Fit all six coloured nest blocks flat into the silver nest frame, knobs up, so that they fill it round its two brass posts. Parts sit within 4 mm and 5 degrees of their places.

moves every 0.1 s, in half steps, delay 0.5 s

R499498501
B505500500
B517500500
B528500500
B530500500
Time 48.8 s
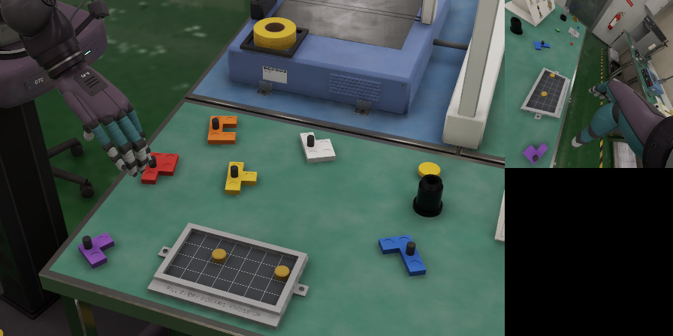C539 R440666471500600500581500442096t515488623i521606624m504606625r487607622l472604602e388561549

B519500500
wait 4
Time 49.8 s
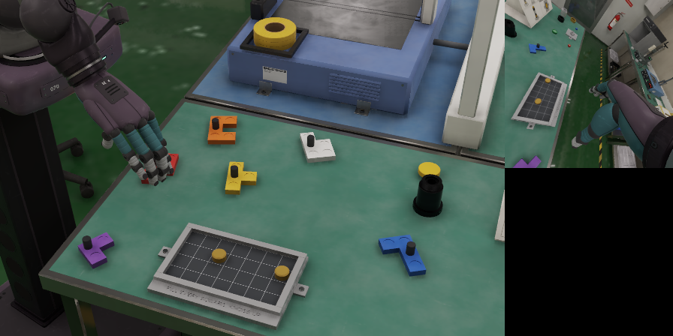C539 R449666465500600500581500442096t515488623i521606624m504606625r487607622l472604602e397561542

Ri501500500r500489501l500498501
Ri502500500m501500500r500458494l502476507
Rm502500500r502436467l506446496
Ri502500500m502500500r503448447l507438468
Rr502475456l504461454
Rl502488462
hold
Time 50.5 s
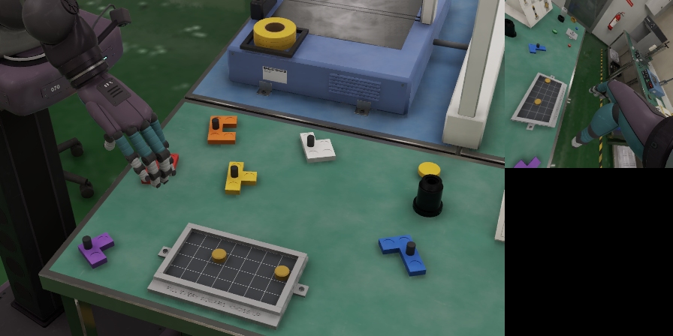C539 R449666465500600500581500442096t515488623i522605624m504606625r487592622l472598605e397561542

Rt500501500i500499500m500499500r500501495l501500494
R504502507t500512501i500485501m500488500
R512508519
R525518540t500515501i500487500m500488500
R537528556t500513500i500489500m500488500
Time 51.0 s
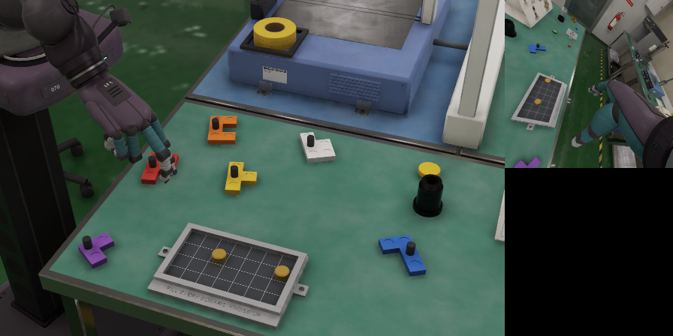C539 R449666465500600500581500442096t515488623i524605624m506606625r490539571l479539562e397561542

R550536573500498500500t500514500i500488500m500488500
R559542587500496500500t500513500i500488500m500488500
R566546594t500512500i500488500m500488500
R566548597500496500500t500510500i500488500m500488500
R566548597500496500500t500509500i500495500m500488500
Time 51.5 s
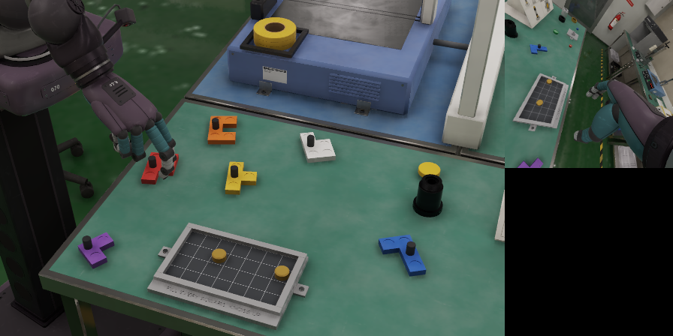C539 R452668469500600500581500442074t515502624i524589625m506593625r490540567l479539559e397561543

R566548597500494500500t500504500i500495500m500495500
R569548597500494500500t500503500m500495500
R567548598500492500500t500499500i500499500m500499500
R569548597500492497500t500505499i500498499m500496499r500500499e546520464
R567546598500492497500t500501500i500499500m500499500e552526462
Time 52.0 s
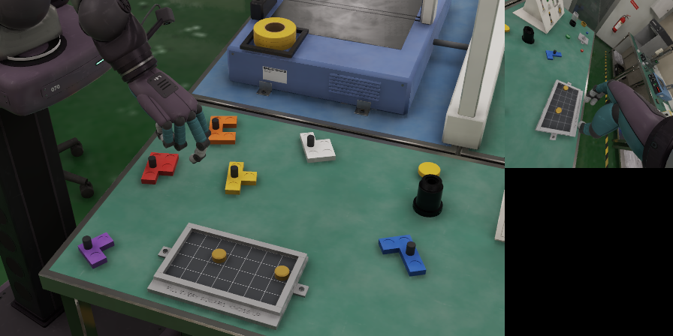C539 R468679490499600500583500444034t515522624i524570625m506572625r490540567l479539559e402561544

R567546595501492499500t500505499i500497499m500497499e560530468
R569546597500490500500t501508498i499495499m500496499r500500497l500500498
R567548598500488500500t500500501i500501500m500501500r501500500l500501500
R567548598499488499500t500498501r500500501l500500501
R566548597501488499500
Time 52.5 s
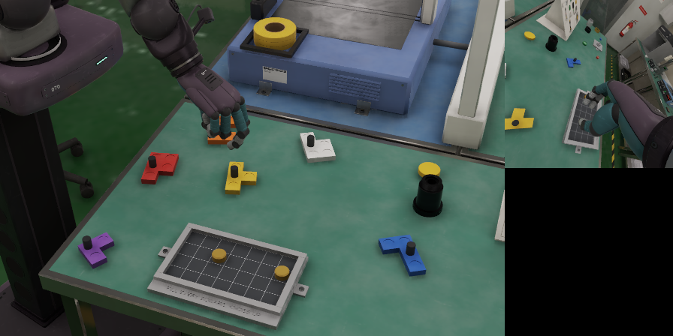C539 R484691512500600500586500449026t515526624i524567625m506567625r490540566l479539559e412565538

R566546597501488499500
R567548595501488499500t500499500
R567548595499486499500
R565554592499486499500
R562560590500484500500e577568519
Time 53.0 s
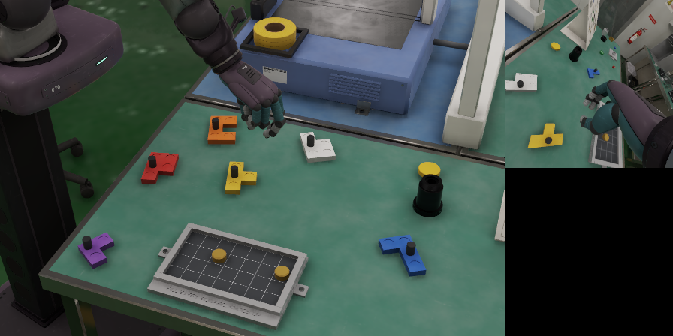C539 R499702533499600500590500456025t515527624i524567625m506567625r490540566l479539560e429574536

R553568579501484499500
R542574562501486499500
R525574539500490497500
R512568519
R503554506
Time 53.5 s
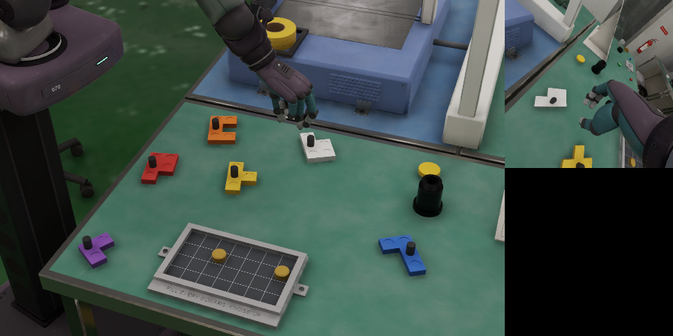C539 R515714555499600500594501466026t515526624i524567625m506568625r490540566l479539560e447586541

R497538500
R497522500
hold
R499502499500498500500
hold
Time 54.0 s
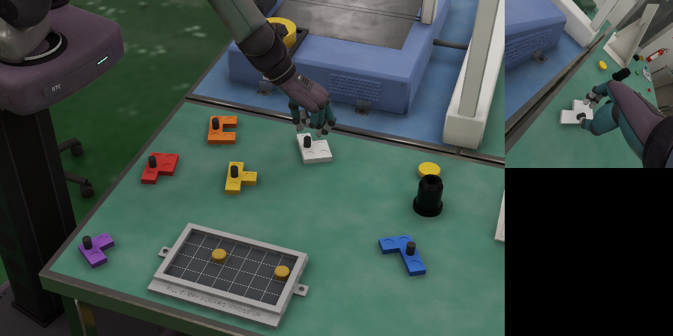C539 R521730563500600500596500472026t515526624i524567625m506568625r490540566l479539560e458601541

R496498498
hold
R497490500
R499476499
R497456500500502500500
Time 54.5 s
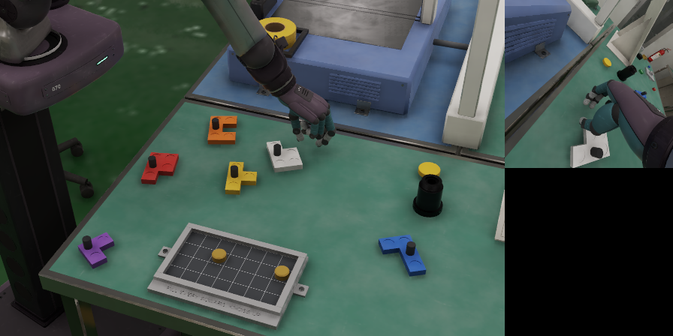C539 R521733563500600500596500473026t515526624i524567625m506568625r490540566l479539560e460604541

R494438500
R476432492500508500500
R446438479500512500500e454440493
R421462466500518500500
R407488460500518500500
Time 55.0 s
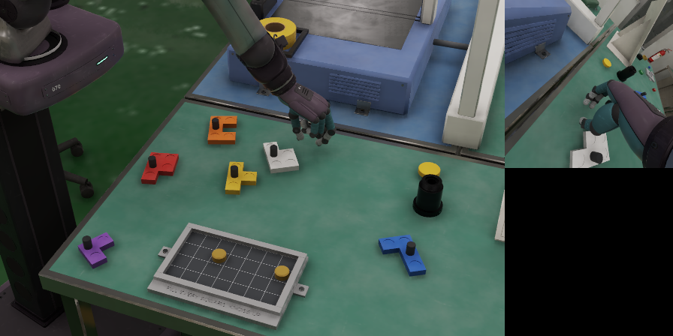C539 R521730563500600500596500473026t515526624i524567625m506568625r490540566l479539560e458601541

R415520463500518500500
R436546474500516500500
R463560485500512500500
R483560493
R493548498
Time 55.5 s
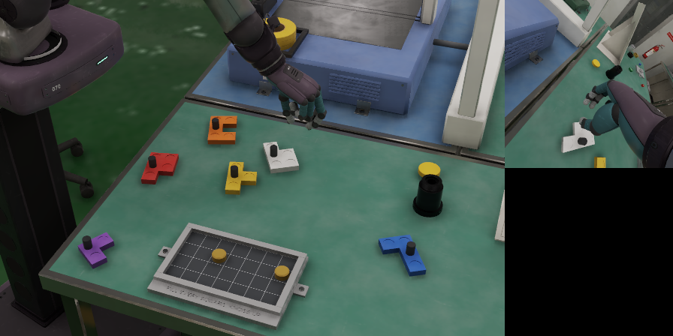C539 R512719559500600500594500465026t515526624i524567625m506568625r490540566l479539560e449589540

R497534500
R497518500
hold
hold
hold
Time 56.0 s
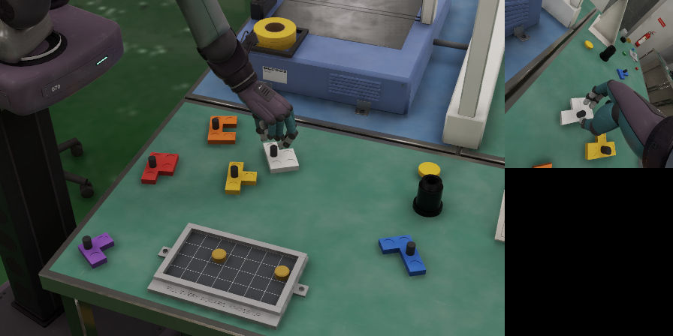C539 R501729555500600500590500456026t515526624i524567625m506568625r490540566l479539560e454598536

hold
hold
R497498500
R494498500
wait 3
Rt500507500i498497500m498497500
Ri498493498m498493497
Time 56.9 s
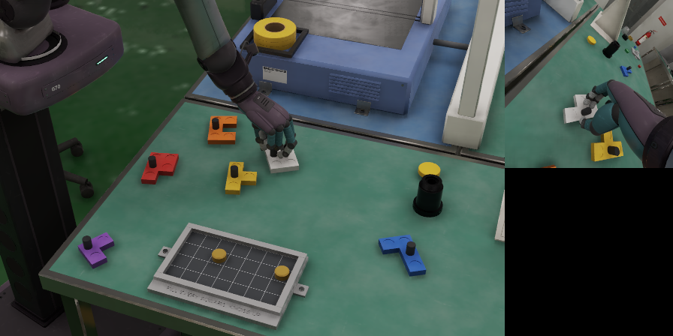C539 R501733555500600500590500456026t515526624i524567625m506568625r490540566l479539560e456600535

Rt500507500
Rt501508499i499493498m500493497
Rt501508499i500493498m500494497
Rt501509499i500493498m500494497
Rt501510499m500494497
Rt500512497m501494497
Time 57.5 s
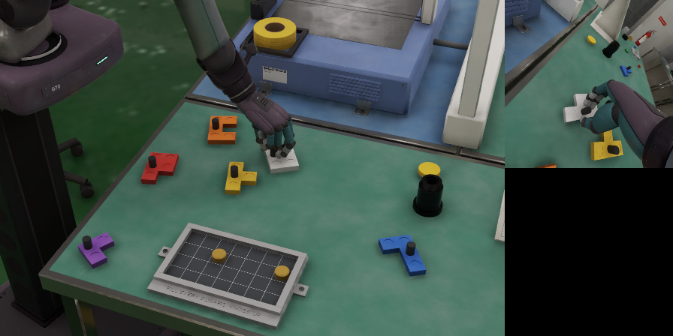C539 R501733555500600500590500456014t515533624i522562624m504562623r490540566l479539560e456600535

Rt500513496
Rt500514496
Rt499514496m500494497
Rm500495498
hold
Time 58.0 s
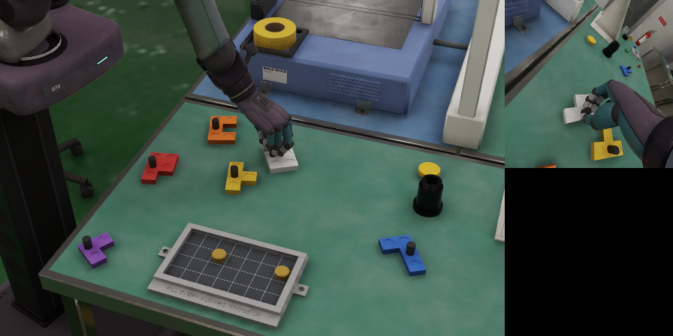C539 R501732555500600500590500456007t516536625i523559623m504558621r490540566l479539560e456600535

R499496499
R497482500
R497466497
R496444487500504500500
R493432468500510500500e452440498
R491438433500516500500
R489454402501520501500
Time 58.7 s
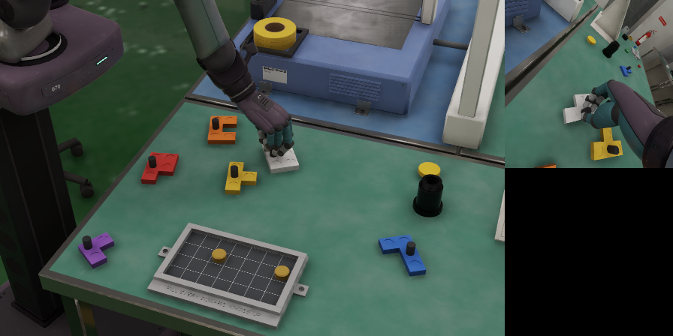C539 R501731555500600500590500456007t515537625i523559623m504559622r490540566l479539560e455599536

R488474379501524501500
R488486371500524500500
R487494369500524500500
R487496369500524500500
R487498369500524500500
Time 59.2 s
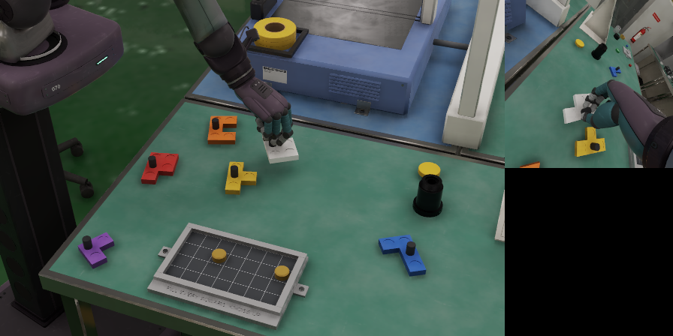C539 R500720545500600500586500449007t515537625i523559623m504559622r490540566l479539560e446588534

R487498369499524501500e481506461
R487498369499524501500e483508464
R487498372500524500500
R487498372500524500500
R487500372500524500500
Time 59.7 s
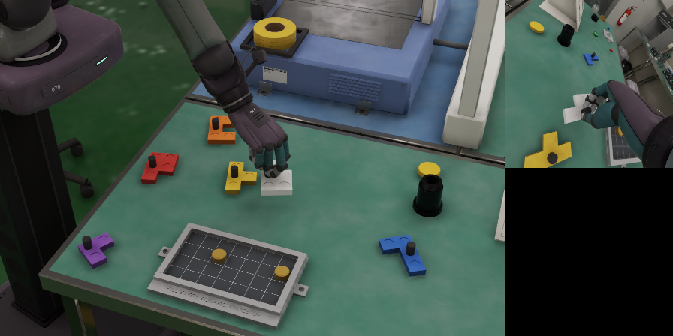C539 R498718516499600501575501434007t515537625i523559623m504559622r490540566l479539560e439586525

R488502379500522500500
R489508392500520500500
R490514412500518500500
R492520432500514500500
R494520454500510500500
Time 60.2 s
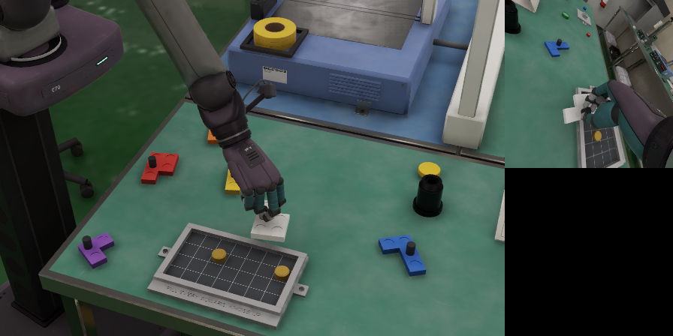C539 R495719484499600501560502420007t515537625i523559623m504559622r490540566l479539560e437588518

R496520474500508500500
R498514489
hold
hold
hold
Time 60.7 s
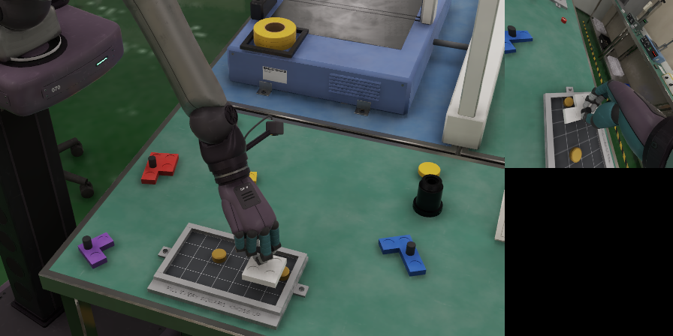C539 R493723467498600502551503414007t515537625i523559623m504559622r490540566l479539560e440594515

hold
R497502503497498500500
R497508503497496500500
R497510503
R499510501499498501500
R499508501
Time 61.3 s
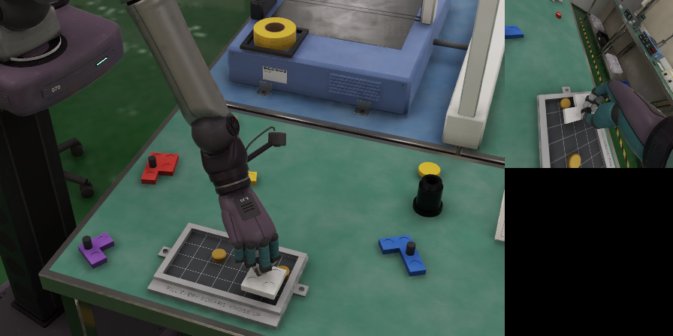C539 R493724466498600502549503413007t515537625i523559623m504559622r490540566l479539560e441596514

R499510501
R499510501
R499510499
R500510497
R502508496
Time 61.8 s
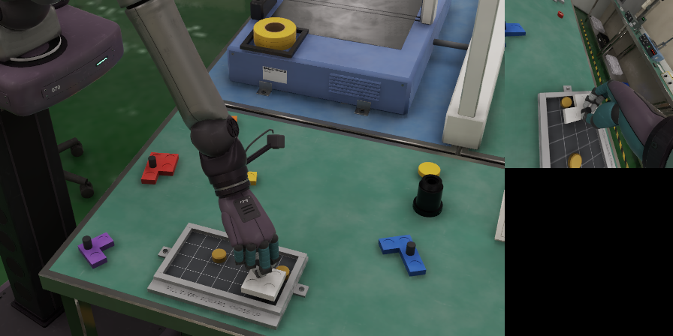C539 R493726467498600501551502414007t515537625i523559623m504559622r490540566l479539560e441597513

R500508497
R499506499
hold
hold
hold
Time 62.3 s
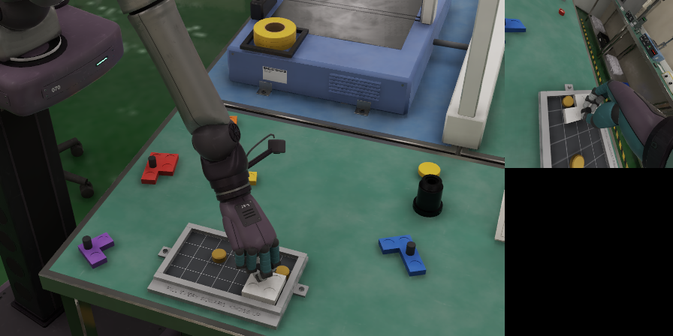C539 R493729466497600501551502414007t515537625i523559623m504559622r490540566l479539560e442599511

Rt499504499i499497499m500497499
Rt500501500i500499500m500499500
Rt500498500i500502500m500502500
Rt500497500i500504500m500504500
R497492500t500490499i500508501m500509501
R497482500t500489498i501510501m501511502
R497462503500504500500t500493499i501506502m502507503e493474517
R491446511500508500500i501500501m502500502e490460531
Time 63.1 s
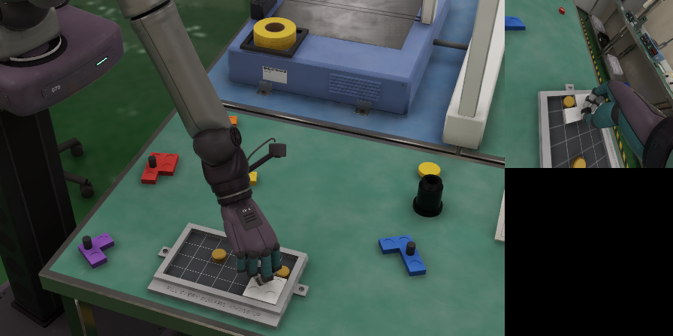C539 R494730466498600500551502414010t515535626i523560624m504559622r490540566l479539560e442600511

R474442537500518500500e485446543
R453448567500530497500t500501500e483442553
R437464592499538499500
R428480603500540500500
R424492607500542500500
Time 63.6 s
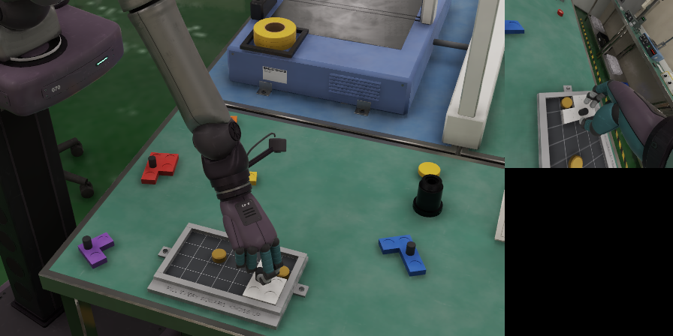C539 R493724466498600500549502413030t515525624i524570625m506570625r490540566l479539560e441596513

R424498607500542500500
R422500608500542500500
R425500608500542500500
R422502608500542500500
R424502607500542500500
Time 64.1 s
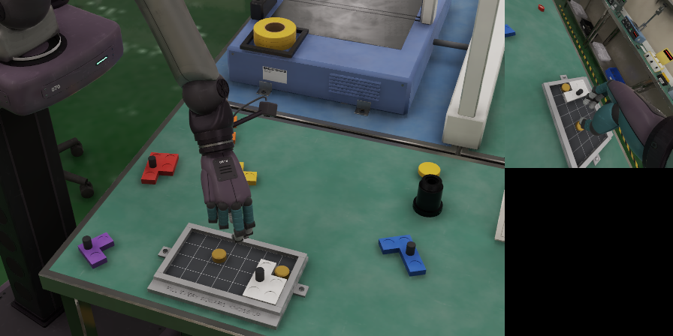C539 R479717488499600501521501402026t515526624i524567625m506567625r490540566l479539560e438585525

R422502608501542501500
R425500608501542501500
R425500608500542500500
R425502608500542500500
R424508607500542500500
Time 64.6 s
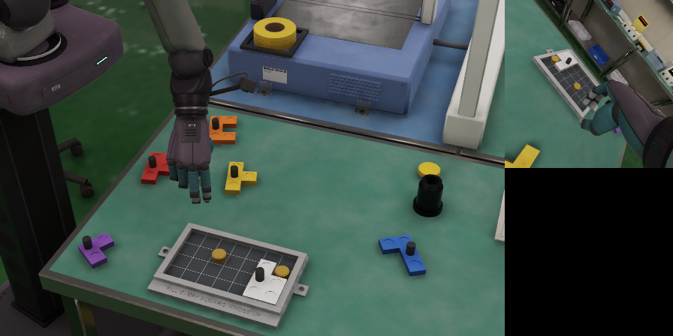C539 R465717509500600500492500400026t515526624i524567625m506567625r490540566l479539560e439581536

R427518604501540501500
R436536590501538501500e548538538
R450552570501534501500e558554534
R470562541500524500500
R484562518
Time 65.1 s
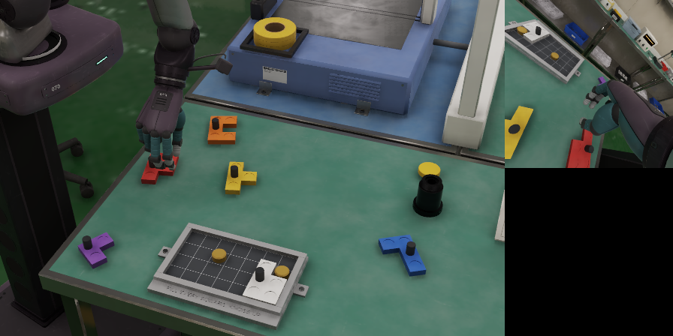C539 R447718536501600500458500409026t515526624i524567625m506567625r490540566l479539560e442581544

R493550504
R497534500
R499518499
hold
hold
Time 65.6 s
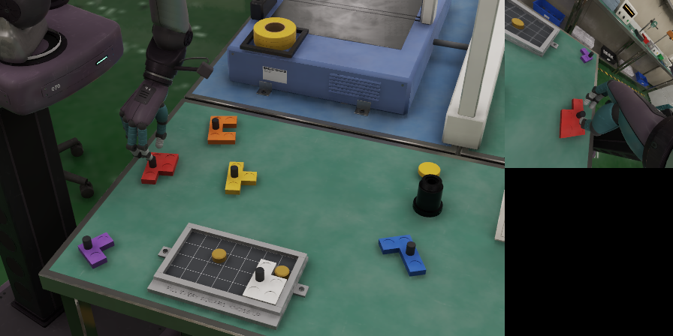C539 R439728547501600499442500419026t515526624i524567625m506567625r490540566l479539560e453592551

hold
Rt501507500i498497500m498497501
Rt500507500i498493498m498493497
Rt500507500m499493497
Rt500508499i499493498m500493497
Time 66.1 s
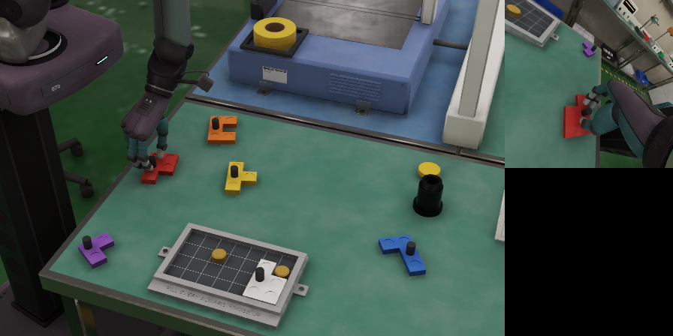C539 R439733547501600500442500419026t515526624i524567625m506567625r490540566l479539560e457596552

Rt501508499i500493498m500494497
Rt501509499i500493498m500494497
Rt501509499m500494497
Rt500511498i499493498m500494497
Rt500513497m500494497
Rt499514496
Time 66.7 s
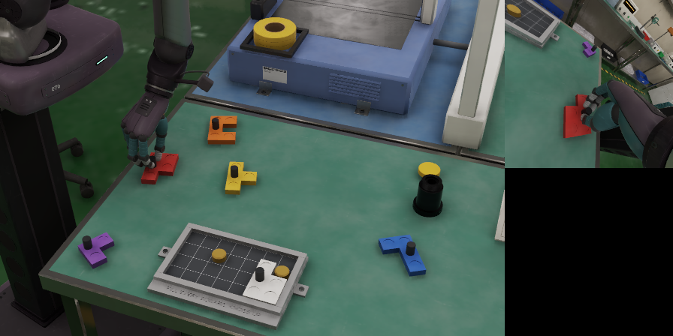C539 R439733547501600500442500419009t515535625i522559623m504559622r490540566l479539560e457596552

Rt499514496i499494497
R497500500t499515495
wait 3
R497486500
R497468500
R500442494500502500500
R505424485500506500500
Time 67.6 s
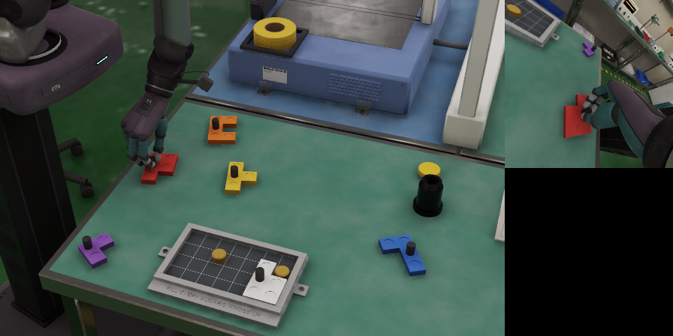C539 R439733547501600500442500419007t515536625i522559623m503558621r490540566l479539560e457596552

R515422457500510500500
R524430428501512499500
R533450403501514499500
R540470392501514499500
R541486385500514500500
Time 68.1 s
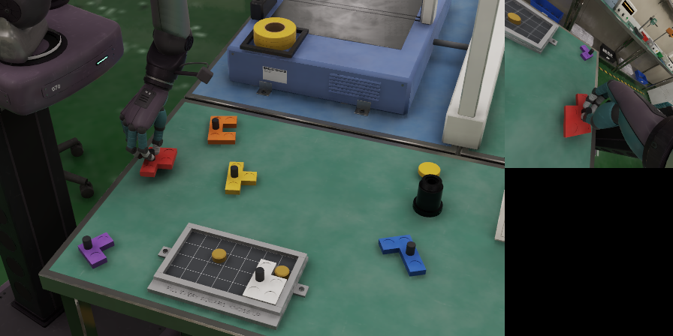C539 R440722545500600500440500420007t515536625i522559623m503558621r490540566l479539560e450588549

R541494385499514499500
R540498383499514499500
R540498383500514497500e495516453
R541500382500514497500e498522453
R541504385500514497500
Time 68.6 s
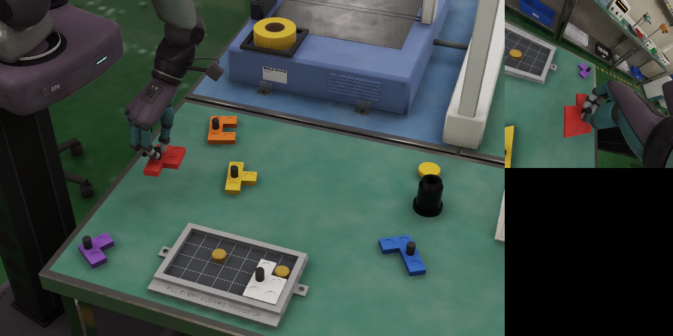C539 R448714523501600501432501427007t515536625i522559623m503558621r490540566l479539560e437579536

R538514393499514499500
R533522408499512499500
R522536435500508500500
R512544462500506497500
R504542483
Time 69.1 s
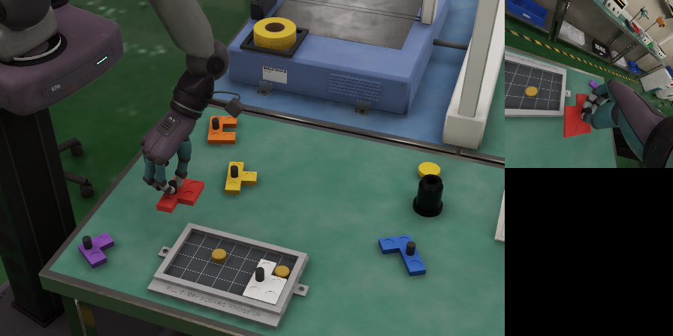C539 R457714500502600501425502434007t515536625i522559623m503558621r490540566l479539560e436583525

R500530494499502499500
R499516499
hold
hold
hold
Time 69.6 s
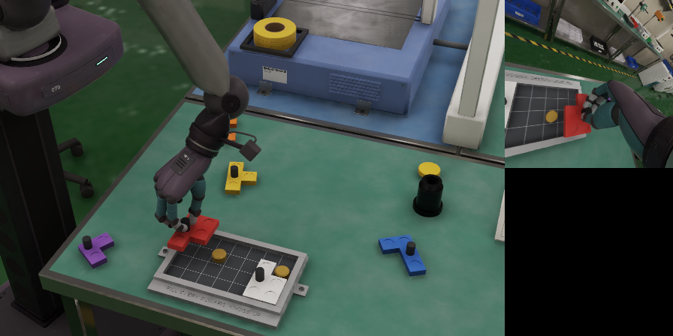C539 R462723486502600501421503439007t515536625i522559623m503558621r490540566l479539560e440593516

R497500500501500499500
R497502500506498497500
R499506499507496496500
R499508499507496496500
R499510499
R497510500
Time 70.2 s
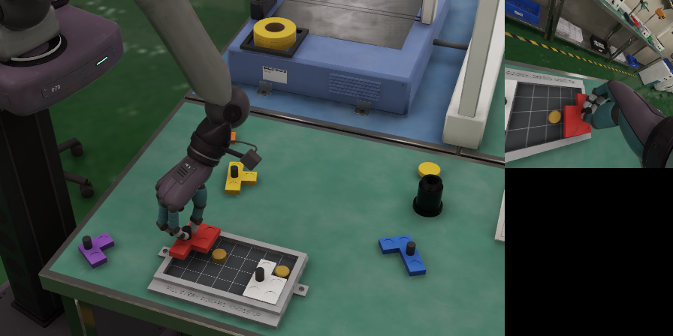C539 R462725486502600501420503439007t515536625i522559623m503558621r490540566l479539560e441595516

R499510501
R497510500
R497510500
R497510503
R497510506
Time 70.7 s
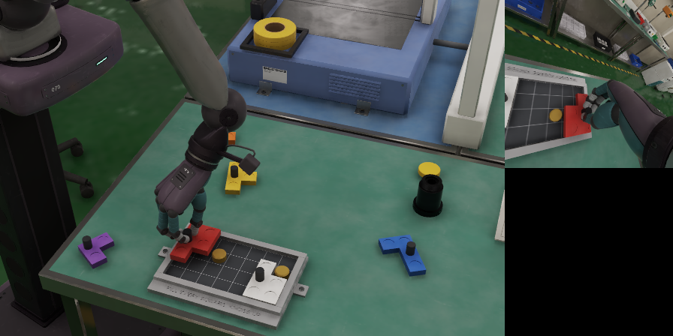C539 R462727486504600505422507438007t515536625i522559623m503558621r490540566l479539560e440595513

R497508506
R497506503
hold
hold
hold
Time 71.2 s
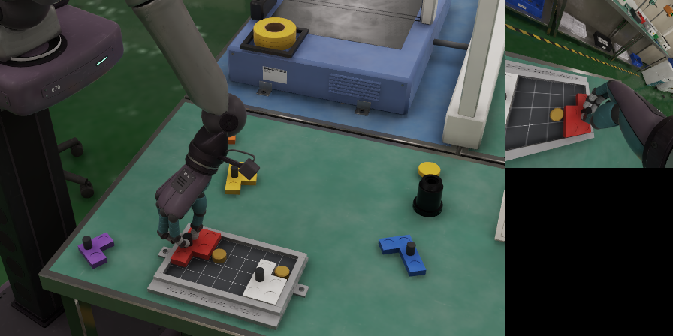C539 R462729486504600505422507438007t515536625i522559623m503558621r490540566l479539560e442597513

R497500500t499504499i500496499m500497499
Rt500501500i500499500m500499500
Rt500498500i500502500m500502500
Rt500497499i500504500m500504500
R499494501t500490499i500509501m500509501
R499484501t500489499i501511502m501512503
R497464500t500493500i501506502m502507503
R490448501500502500500t500498500i501500501m503500502e477462516
R462440502499508501500t500501500i501497500m502497501
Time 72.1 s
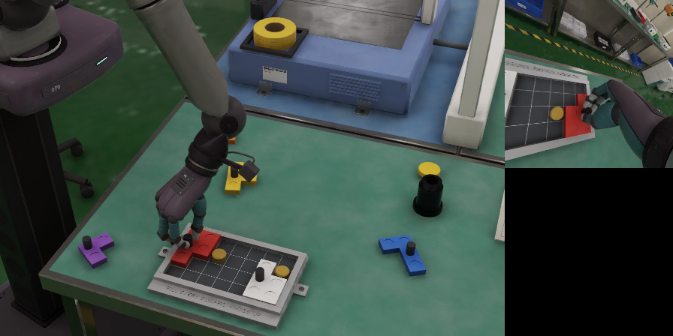C539 R462730486504600505422507438011t515534625i522561623m503560621r490540566l479539560e442598513

R429444505497512503500m501498501
R401460503497514503500
R385476504497516503500t500501500
R378490505497516503500
R378498505497516503500
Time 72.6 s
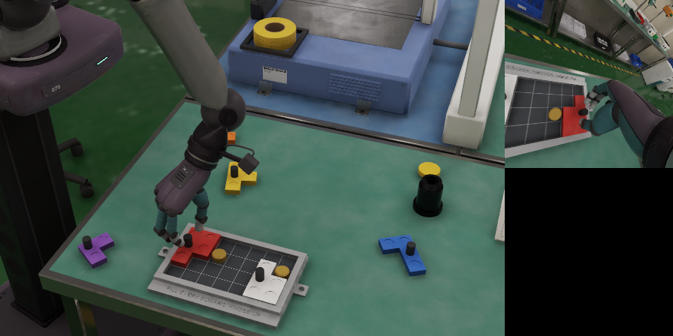C539 R460723487504600505421506439028t515525625i523568625m506567625r490540566l479539560e438592515

R378508505498516504500
R382518507497516506500
R401536506497516506500
R426552505497514503500e532538476
R456560502
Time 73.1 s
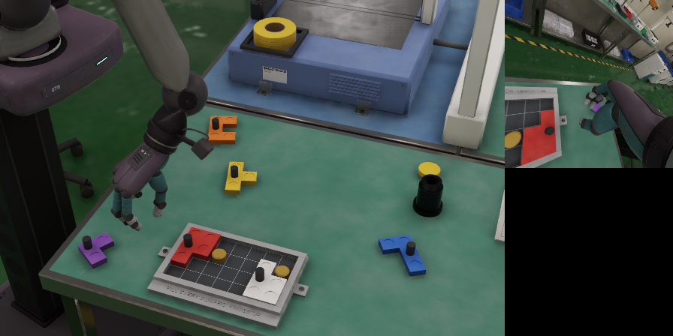C539 R436717488503600502414503449026t515526625i524567625m506567626r490540566l479539560e428583517

R479558500
R493544501
R499530501
R499516501
hold
